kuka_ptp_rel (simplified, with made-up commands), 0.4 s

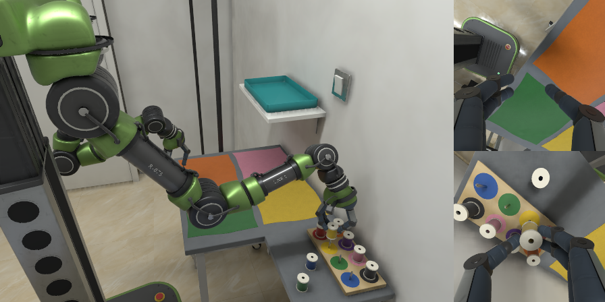R joints 5 28 79 -31 -82 -130, 665 -331 113, -1 0 -100, -53 85 1, 23, tips 0 -20 145, 12 20 147, -12 20 146. L joints -17 -27 144 -23 -84 -147, 329 191 132, 0 0 -100, 94 34 0, 46, tips 0 32 146, 12 -31 147, -12 -31 147. Torso joints 620. Base. Camera 106 -830 777, 34 80 -50, 91 -41 -3

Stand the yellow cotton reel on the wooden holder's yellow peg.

R: PTP_REL {A1 0.00, A2 0.11, A3 -0.40, A4 -0.02, A5 0.24, A6 0.15}
R: GRIP(8.4)
L: GRIP(46.6)
